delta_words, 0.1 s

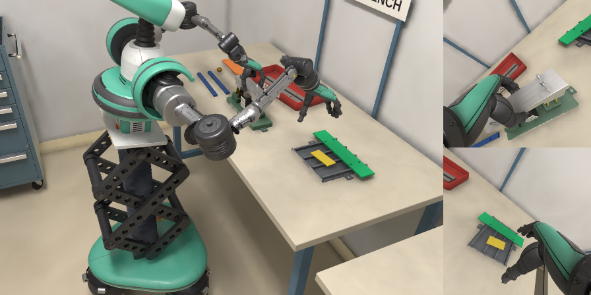R 322 680 1138, 1 100 0, 92 -1 40, 96, tips 15 -12 123, 21 106 124, 4 106 125, -13 107 122, -28 104 102. L 142 766 1493, 1 100 1, -92 1 -40, 45, tips 15 -16 125, 24 -76 126, 6 -76 125, -10 -40 60, -21 -39 54. Base. Camera 1750, 1 58 81, 100 -2 0

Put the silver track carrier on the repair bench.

R right 0 L up 6 near 2 close 15t504456484i498525494m499524492r500499498l500499498 B500500500
